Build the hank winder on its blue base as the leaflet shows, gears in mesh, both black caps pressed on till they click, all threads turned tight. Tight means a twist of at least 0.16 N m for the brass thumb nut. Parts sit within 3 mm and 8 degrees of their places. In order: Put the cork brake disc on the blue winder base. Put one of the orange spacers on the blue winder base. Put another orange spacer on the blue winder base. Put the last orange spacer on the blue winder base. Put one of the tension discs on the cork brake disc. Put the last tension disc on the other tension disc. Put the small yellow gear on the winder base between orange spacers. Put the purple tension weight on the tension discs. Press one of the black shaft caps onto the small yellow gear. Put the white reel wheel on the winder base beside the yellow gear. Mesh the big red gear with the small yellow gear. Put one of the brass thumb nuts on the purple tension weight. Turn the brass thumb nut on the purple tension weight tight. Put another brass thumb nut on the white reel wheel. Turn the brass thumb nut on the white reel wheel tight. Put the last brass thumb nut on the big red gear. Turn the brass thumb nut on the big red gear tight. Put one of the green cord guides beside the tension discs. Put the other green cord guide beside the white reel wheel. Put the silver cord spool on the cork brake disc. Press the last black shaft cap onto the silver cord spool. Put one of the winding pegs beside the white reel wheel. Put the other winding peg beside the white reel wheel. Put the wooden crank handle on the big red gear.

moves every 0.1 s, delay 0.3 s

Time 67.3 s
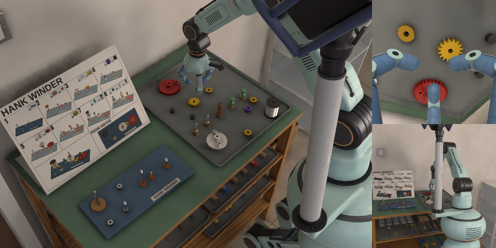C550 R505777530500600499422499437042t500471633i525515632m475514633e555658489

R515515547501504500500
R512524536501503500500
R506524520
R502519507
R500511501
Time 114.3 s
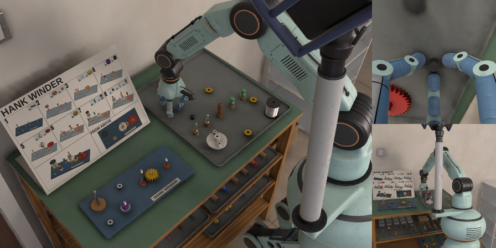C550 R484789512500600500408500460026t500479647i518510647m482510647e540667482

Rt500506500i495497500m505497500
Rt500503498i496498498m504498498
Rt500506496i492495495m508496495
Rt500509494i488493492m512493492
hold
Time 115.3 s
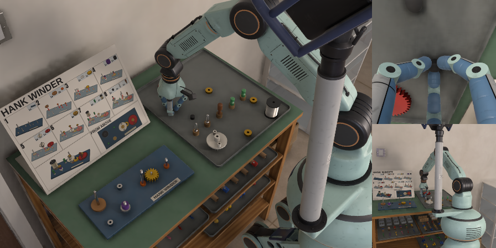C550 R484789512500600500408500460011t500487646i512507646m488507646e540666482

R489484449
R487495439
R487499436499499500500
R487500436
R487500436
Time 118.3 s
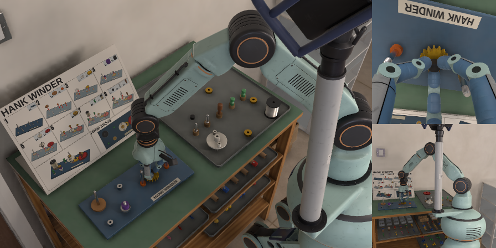C550 R470782440500600500409500459011t500487646i512507646m488507646e534660448

hold
Rt500508497i488495494m510493494
hold
hold
hold
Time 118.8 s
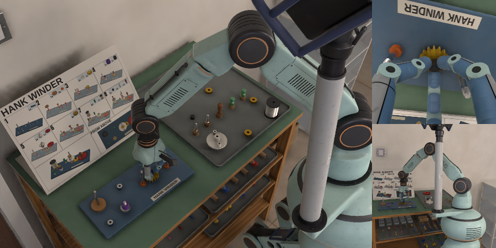C550 R470782440500600500409500459011t500487646i512507646m488507646e533660448

Rt500509495i488494493m512493493
R499501501t500515492i481490488m519489488
R499503501t500520488i475486481m525485481
R500504500t500520488
R500504500m525486482
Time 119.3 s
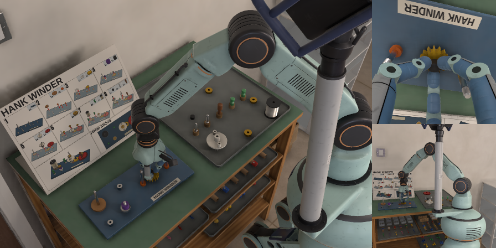C550 R470782440500600500409500459011t500487647i512507646m488507646e533660448

R500505500
R500506500
R500507500
R499507501
R499508501
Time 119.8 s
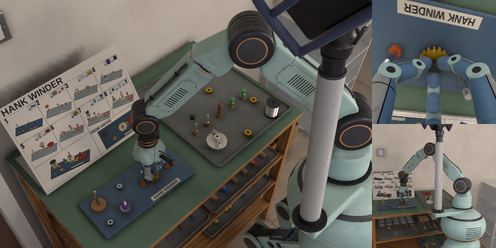C550 R470783440500600500409500459009t500488646i511507645m488506646e533660448

R499509500
R499500500
hold
hold
hold
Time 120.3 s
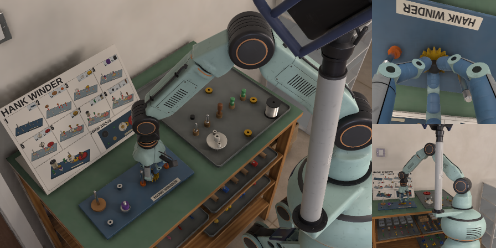C550 R470783440500600500409500459009t500488646i511506645m489506645e533661448

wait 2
R500501501t500515492i482490489m518490489
Rt500504498i494497497m506497497
R500500500t500498500i501500500m499500500
R500498500t500496500i502501500m497501500
R500491501t500494500i504502500m496502500
R503482502t500493500i506504500m494504500
R513475508500502500500t500495500
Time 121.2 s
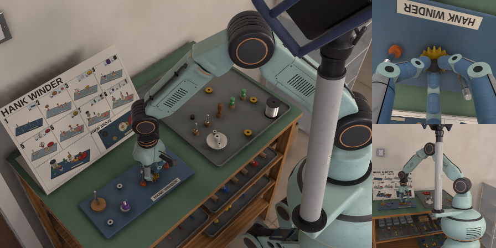C550 R470782440500600500409500459013t500486647i513507646m487506646e533660448

R526473516500503500500i502502501m497502501
R541481525500504500500m499501501
R552493532500505500500
R557499535500506499500
R559500536500506499500
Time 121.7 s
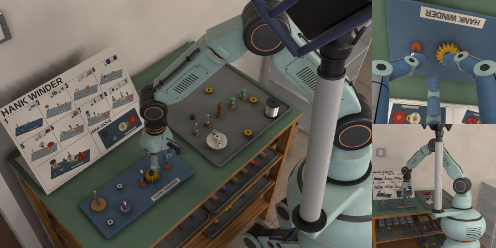C550 R478772446500600500408500461027t500479646i519511646m481510646e541652450

R559500536500506499500
R556500535501506499500
R547500529501505499500
R536501522500504499500
R520504513
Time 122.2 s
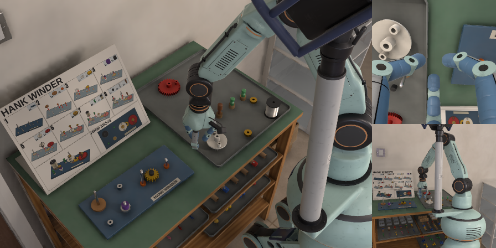C550 R509771465499600499404499472027t500478646i518511647m481510647e560640458

R508507505
hold
hold
hold
R499503501
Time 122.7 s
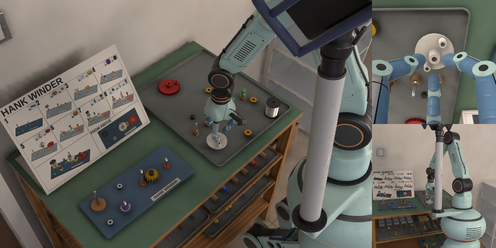C550 R522773473500600499403500476027t500478646i518511647m481510647e568637461

R498507501
R499511500
R500513500
R500511500
R500507500
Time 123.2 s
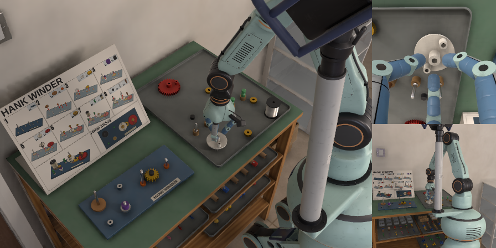C550 R522775474500600500403500476027t500478646i518511647m481510647e566638462

R500504500
hold
hold
hold
Rt500504500i495497500m505497500
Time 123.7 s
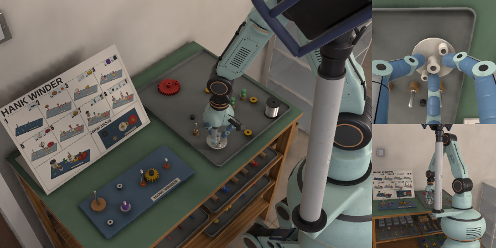C550 R522779474500600500403500476027t500478646i518511647m481511647e562640464

hold
Rt500504501i495497500m505497500
Rt500504500i495497499m505497499
Rt500505500i495497500m505497500
Rt500506500i499499500m501500500
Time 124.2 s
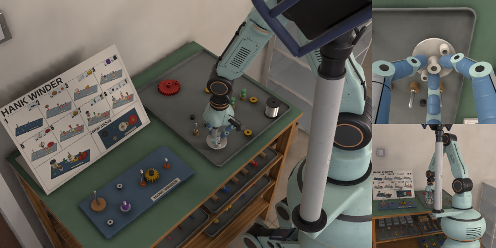C550 R522779474500600500403500476020t500481646i515509647m484509647e562640464

Rt500504498i495497497m505497497
Rt500507496i489493493m511494493
Rt500510493i484491490m515491490
Ri486492492m514492492
R499495500t500510495i486492492
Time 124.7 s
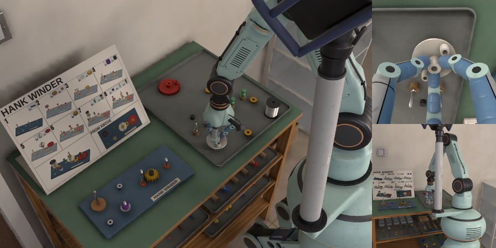C550 R522779474500600500403500476014t500485648i513508648m487508647e562640464

R499487500m513493493
R493474495500498500500
R483462489500496500500
R470456480500493500500
R458458473500490500500
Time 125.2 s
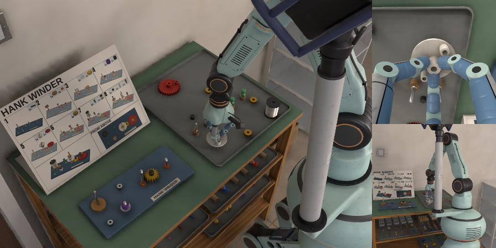C550 R521775473500600500403500476012t500485646i512507646m488506646e564639463

R449468467500488500500
R446482465500487500500
R445494465499487500500
R446499465499487500500
R447500465499488500500
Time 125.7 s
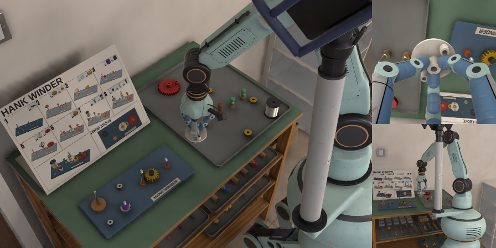C550 R501755460500600501408500460012t500485646i512507646m488506646e568635455

R447501466499488501500m514494493
R452501469499489501500
R462501475500491501500
R475503484500494501500
R488506492500497501500
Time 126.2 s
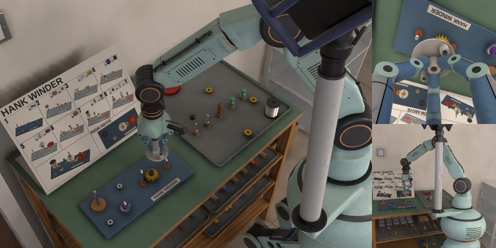C550 R473754441501600500420501440012t500485646i512507646m488506646e549646449

R496506498
R499504500
R500501500i485493492
hold
hold
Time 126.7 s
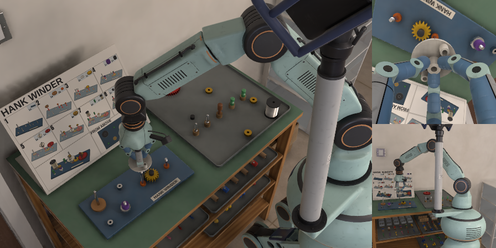C550 R464756434500600500425501434012t500485646i512507646m488507646e540653445

R500501500499498500500
R500502499499496500500
R500503499499496501500
R500503499500497501500
R500503500500498500500
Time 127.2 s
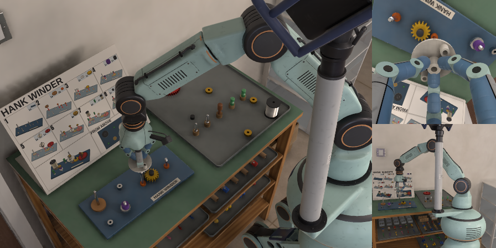C550 R464757434500600499426500433012t500486646i512507646m488507646e540653445

R500504500
R500504500
R500504500
R500504500
R500504500
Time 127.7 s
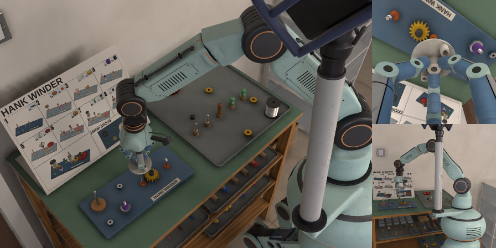C550 R464759434500600499429499430012t500486646i512507646m488507646e539653445

R500503500
hold
hold
hold
R500505500
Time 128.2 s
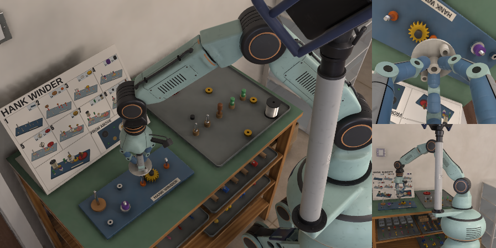C550 R464761434500600499429499430012t500486646i512507646m488507646e538654445

R500512500
R500519500
R500523500
R500521500
R500516500
R500511500t500509496i485492491m515495492
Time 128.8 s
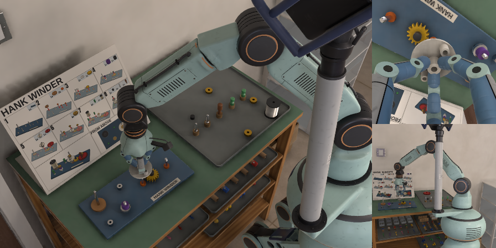C550 R464765434500600499429499430012t500486646i512507646m488507646e537656445

R500509500
R500506500
R500505500
R500503500
R500502500
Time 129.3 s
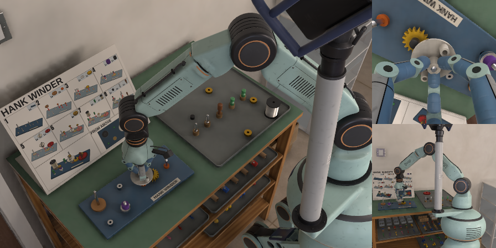C550 R464774434500600499429499430012t500485646i512507646m488507646e533660445

hold
hold
hold
Rt500504498i492496496m507497496
R500499500t500499500i499500500m501500500
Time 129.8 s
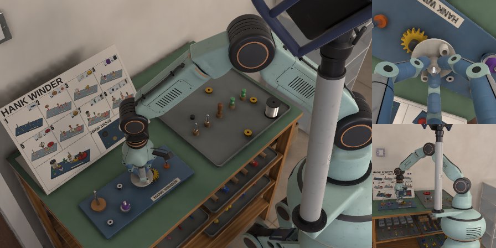C550 R464775434500600499429499430012t500485646i512507646m488507646e533660445

R500498500t500498500i502501500m498501500
R500496500t500496500i503502500m497502500
R500490500t500495500i505503500m495503500
R500483503500501500500i505503500
R502480513500506500500t500498500i503502500
R505483526500511500500
R507489542500517500500
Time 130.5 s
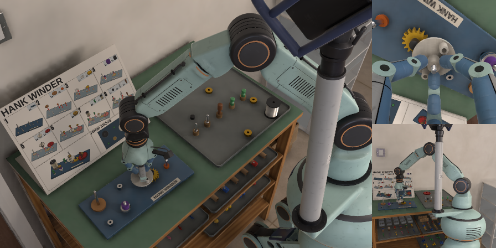C550 R464774434500600499429499430018t500482646i514508647m486508646e534659445

R509496554500522499500
R510500560500525499500
R510501560501526500500
R510500560501526500500
R510499562501526500500
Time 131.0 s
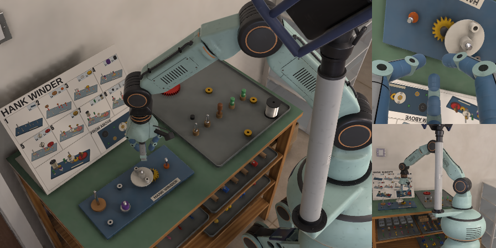C550 R466766451499600499414499449026t500479646i518511647m482511647e539655453

R510500562501526500500
R511501561501525499500
R510500560501525499500
R510500562501526500500
R510500561501526500500
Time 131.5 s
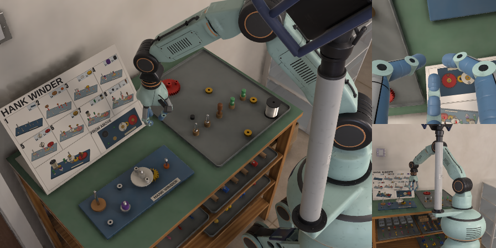C550 R471766481499600499400499491026t500479646i518511647m482511647e542656466

R511501561500526500500
R510504560500525500500
R510510559501524500500
R508522550501520500500
R506532537501515500500
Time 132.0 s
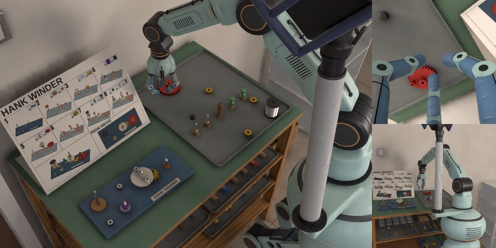C550 R476766518500600499410500543026t500479646i518511647m482511647e543662481

R503530520501509500500
R501521508501504500500
R500510501
hold
hold
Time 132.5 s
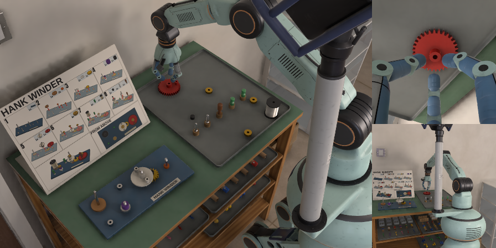C550 R480778541500600499428501570026t500479646i518511647m482511647e542676493

hold
R499503501t500498500i502501500m498501500
R499506502
R500510502
R500513501
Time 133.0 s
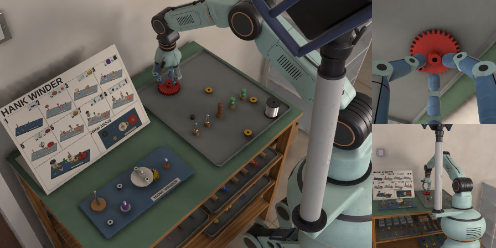C550 R480780541500600500429500570026t500479646i518511647m482511647e541677494

R500512500
R500508500
hold
hold
hold
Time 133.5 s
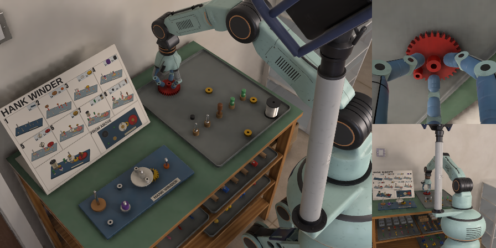C550 R480786542500600500429500570030t500477646i520512647m480512647e540681495

Rt500504501i495497500m505497500
hold
Rt500505500i495497500m505497500
Rt500506500i495497500m505497500
Rt500506500i495497500m505497500
Rt500501500i499499500m505497500
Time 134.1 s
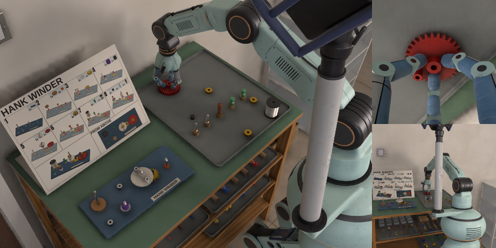C550 R480786542500600500429500570022t500481647i516510647m484509647e540681495

Rt500503499i497498499m502498499
Rt500508496i491494495m508495495
Rt500513494i485491491m513492491
Rt500512494i487492492m512493492
R500495499t500511495m511493494
R500487499i488492493m511493494
R500475492500503500500
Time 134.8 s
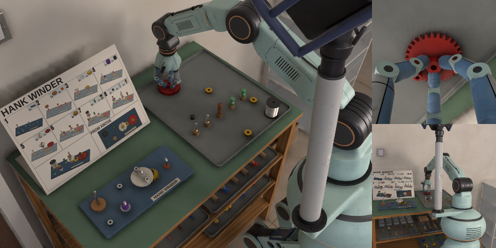C550 R480786542500600500429500570014t500484647i513508647m488507646e540681495

R500462481500508500500
R500459466500513500500t500512494i487491492m513492492
R500467452500518500500t500513493i485490491m514491491
R500480444500521499500t500515493i484489490m516490490
R501491441499522499500
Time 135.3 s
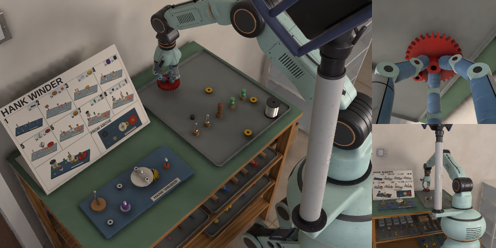C550 R480774536499600500435499576014t500485647i513508647m488507647e542673492

R500498440499523500500t500514493
R500500440500523500500
R500500440500523499500
R500500440499523499500
R500500440499523500500
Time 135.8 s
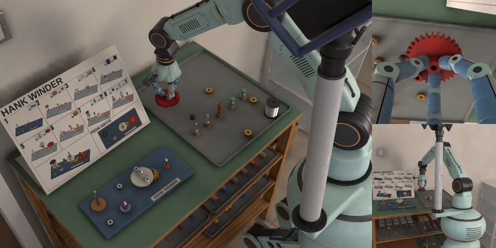C550 R480767509499600500465500594013t500485647i513508647m489507646e546657476

R500500441500522500500
R501499440500523500500
R500500441499523500500
R500501447499520500500
R500503458499516500500
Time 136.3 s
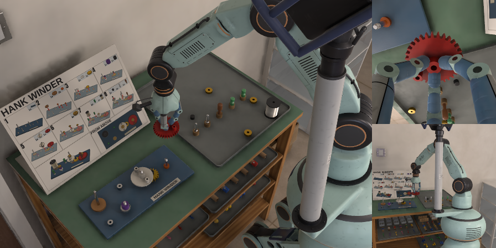C550 R481767476500600501507499600013t500485647i513508647m489507646e547649462

R500507472499511500500
R500512487500506500500i484488490m515489491
R500511496
R500505499499500500500
hold
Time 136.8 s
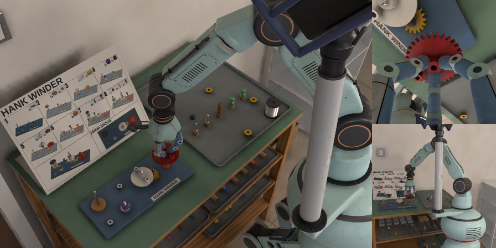C550 R481769450500600500540500592013t500485647i513508647m489507646e546648453

hold
hold
R500501501
R501502503
R501503504499499501500
R501503503
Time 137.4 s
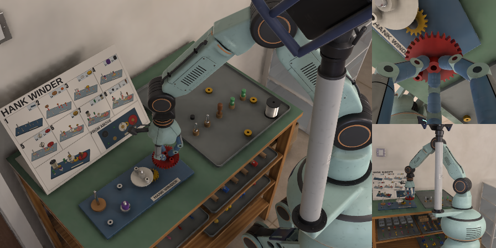C550 R481771450500600500541500591013t500485647i513508647m489507646e545649452

R500503502
R500504501
R500504500
R500503500
R500503500
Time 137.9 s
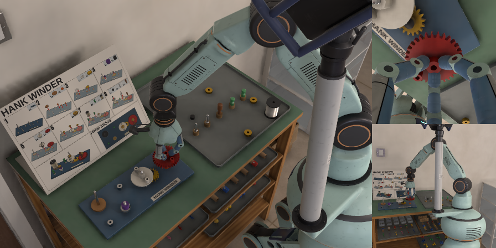C550 R482773451499600499540501592013t500485647i513508647m489507646e545650453

R500504500i485487490m514489491
R500503500
hold
hold
R500504500
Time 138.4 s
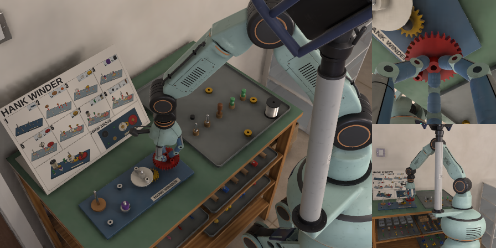C550 R482775451499600499540501592013t500485647i513508647m489507646e544651453

R500508500
R500510500
R500511500
R500508500
R500507500
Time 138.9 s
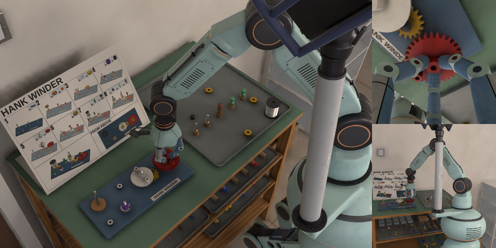C550 R482776451499600499540501592013t500485647i513507647m489507646e543651453

R500506500
R500505500
R500503500
R500502500
hold
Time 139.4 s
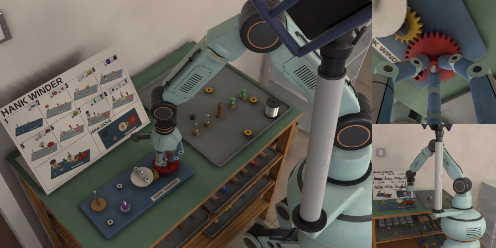C550 R482781451499600499540501592013t500484647i513507647m489507646e540654454

hold
hold
Rt500508497i492494496m507494496
R500499500t500499500i499500500m501500500
R500498500t500498500i502501500m498501500
R500496500t500496500i504502500m497502500
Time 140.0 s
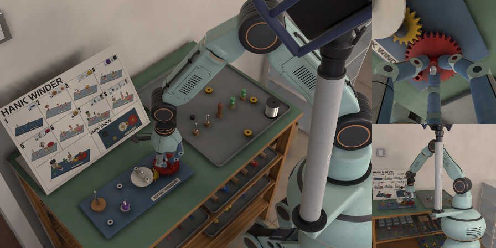C550 R482782451499600499540501592013t500484647i513507647m489507646e540654454

R500490500t500494499i506503499m494504499
R501482503500498500500m494503499
R505475511500491500500t500498499i503502500m496502500
R509472521500484500500i501501500
R515480533500474500500t500501500
